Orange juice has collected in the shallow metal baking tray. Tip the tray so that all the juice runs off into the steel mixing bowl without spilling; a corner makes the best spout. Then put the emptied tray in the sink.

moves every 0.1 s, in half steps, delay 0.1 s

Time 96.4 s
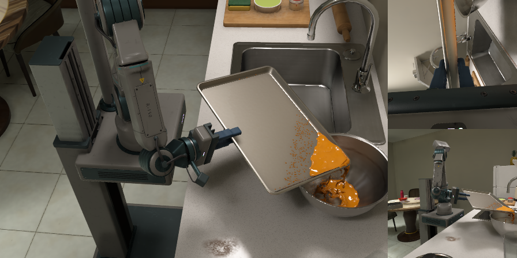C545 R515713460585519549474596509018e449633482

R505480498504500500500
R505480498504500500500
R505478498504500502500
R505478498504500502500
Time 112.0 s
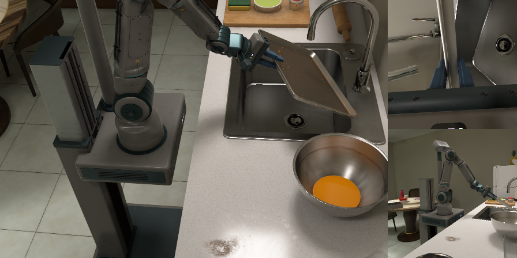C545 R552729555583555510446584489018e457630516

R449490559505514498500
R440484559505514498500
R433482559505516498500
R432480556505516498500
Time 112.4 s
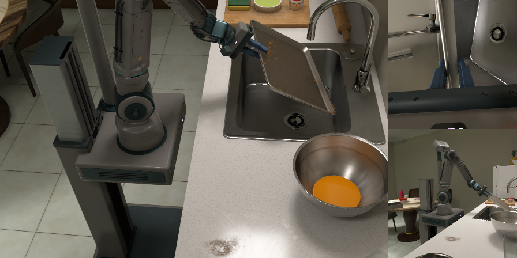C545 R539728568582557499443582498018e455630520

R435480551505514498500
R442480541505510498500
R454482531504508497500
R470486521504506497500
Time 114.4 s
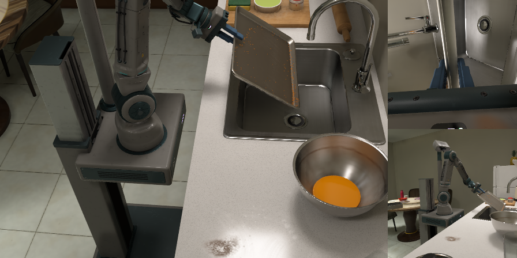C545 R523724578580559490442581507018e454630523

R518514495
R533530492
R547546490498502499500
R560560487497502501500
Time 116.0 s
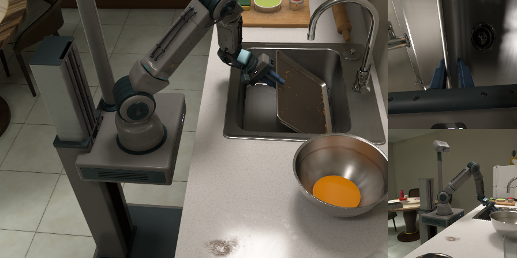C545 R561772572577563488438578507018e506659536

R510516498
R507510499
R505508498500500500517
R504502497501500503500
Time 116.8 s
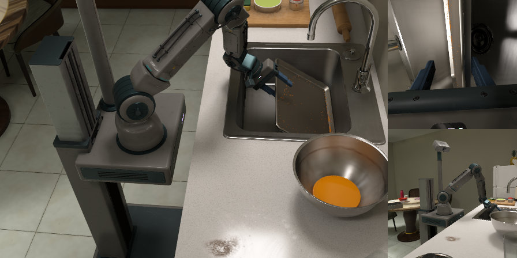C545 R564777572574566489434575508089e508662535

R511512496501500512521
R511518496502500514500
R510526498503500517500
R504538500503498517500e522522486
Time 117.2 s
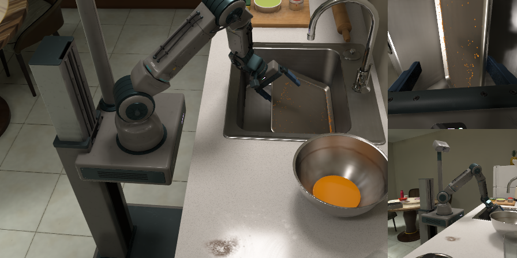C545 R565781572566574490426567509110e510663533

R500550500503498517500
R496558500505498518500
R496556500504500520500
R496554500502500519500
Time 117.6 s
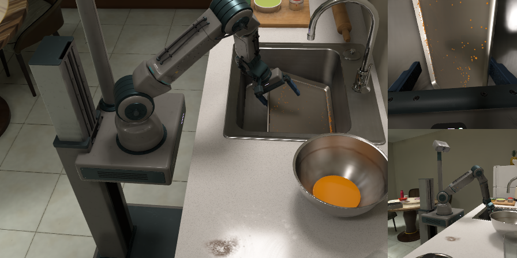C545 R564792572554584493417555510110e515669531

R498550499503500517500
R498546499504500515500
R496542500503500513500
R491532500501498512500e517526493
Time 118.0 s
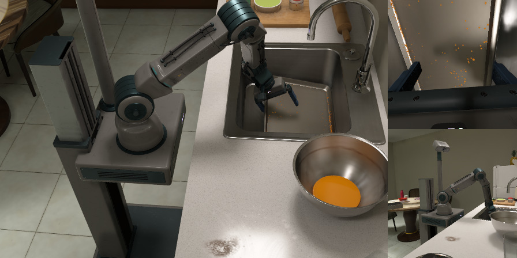C545 R562802572544590494411544511110e520675531

R488520501501498512500
R487508500502500510500
R486502502501500507500
R486500502
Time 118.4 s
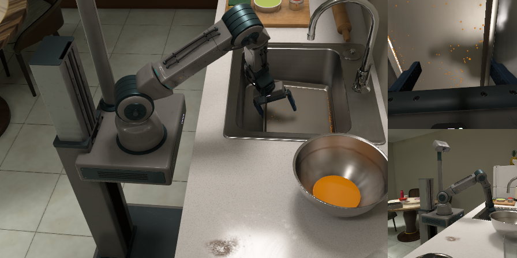C545 R560805573538592495408538511110e521677529

R488502501500500504500
R491502500500500504500
R494500499500500504500
R494500499500500504500
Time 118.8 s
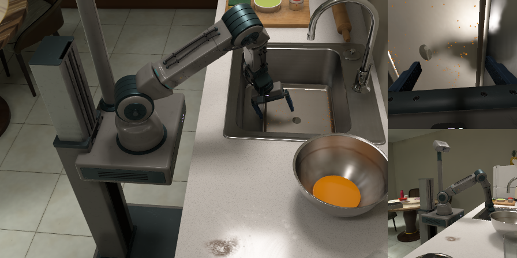C545 R558805573536593495407536511110e521677529

R496500500
R496502500501500503500
hold
hold
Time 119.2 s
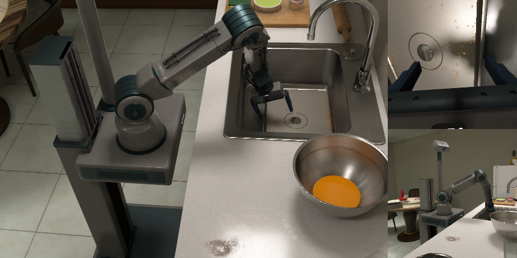C545 R557805573534594496407534511110e521677529

hold
hold
hold
hold
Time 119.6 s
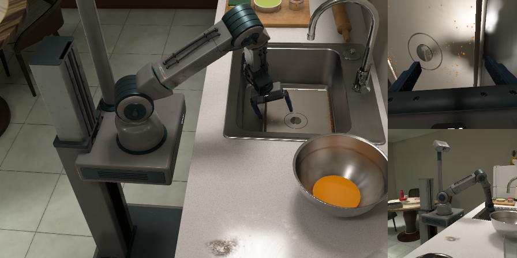C545 R557806573534594496407534511110e521677529

R501502498
hold
hold
hold
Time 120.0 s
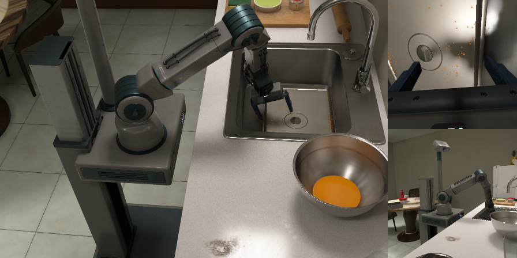C545 R557806573534594496407534511110e522678529

R498494499
R497488501
R497474501
R497460501499500497500
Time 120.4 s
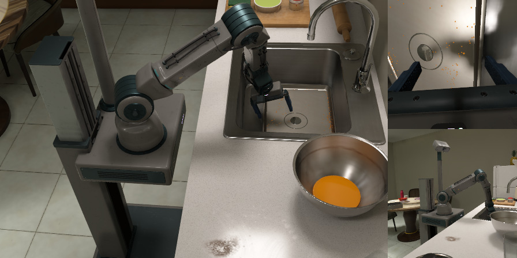C545 R557803573534594496407534511110e520675528

R497440501500500496500
R497426501499500493500
R496414498500500491500
R496408500498500490500
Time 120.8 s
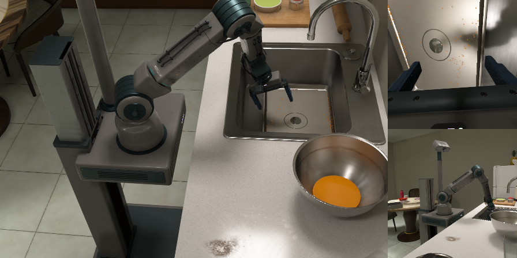C545 R556788573538592496408539511110e513664526

R490408502499500488500
R483410503498500486500
R471412504497500483500
R462416506496500480500
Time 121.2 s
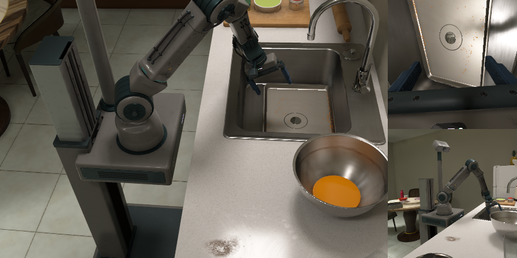C545 R553768573548588494413548510110e500650525

R454420507496500480500
R450420507497500479500
R450420507497500479500
R450420507497500479500
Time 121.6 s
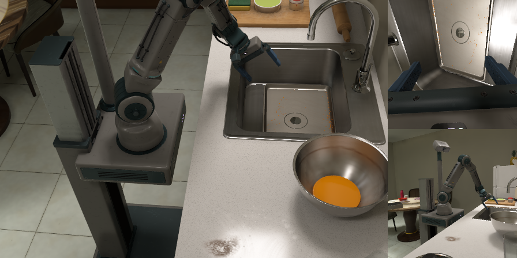C545 R542751575561579493422562509110e482639525

R455428505498502481500
R462440506497502483500
R474458503497500487500
R484474501499500493500
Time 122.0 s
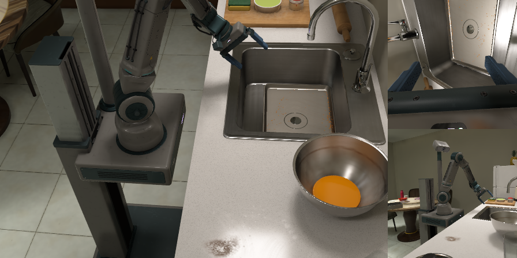C545 R534738576571570492430571508110e468633524

R493488501
R497496501
hold
hold
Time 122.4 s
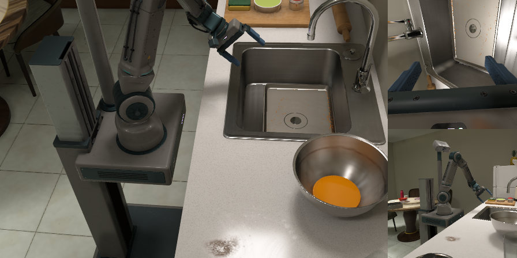C545 R533736576571570491431572509110e466633524

hold
hold
hold
hold
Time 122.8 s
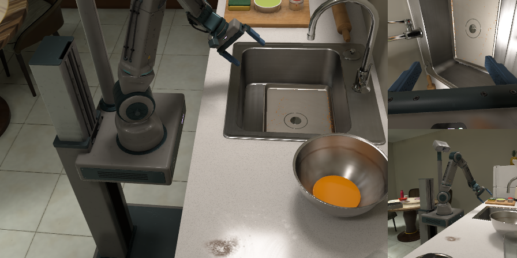C545 R533736576571570491431572509110e466633524

hold
hold
hold
hold
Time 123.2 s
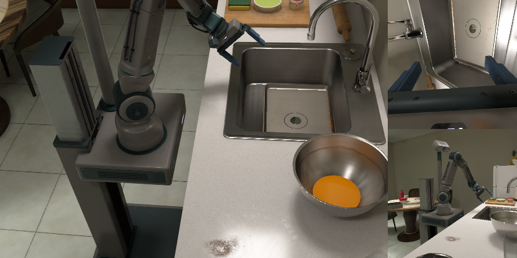C545 R533736576571570491431572509110e466633524

hold
hold
hold
hold
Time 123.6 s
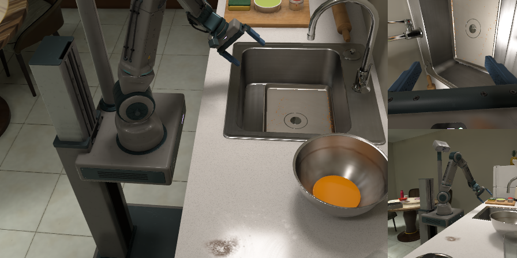C545 R533736576571570491431572509110e466633524

done
